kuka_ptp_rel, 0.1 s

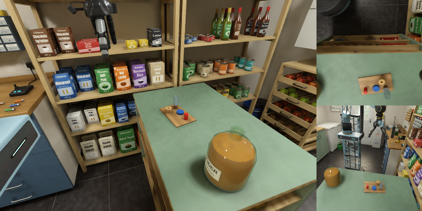R joints -28 19 37 103 -13 62 -20, 379 514 441, 0 0 -100, 0 100 0, 152, tips 0 -93 176, 30 118 163, 0 90 178, -30 118 163. Torso joints 599. Camera 450 -172 550, 17 84 -52, 98 -22 -3

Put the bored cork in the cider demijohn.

SET_index({index_x 0.0, index_y 0.5, index_z -1.2})
SET_ring({ring_x 0.0, ring_y 0.5, ring_z -1.2})
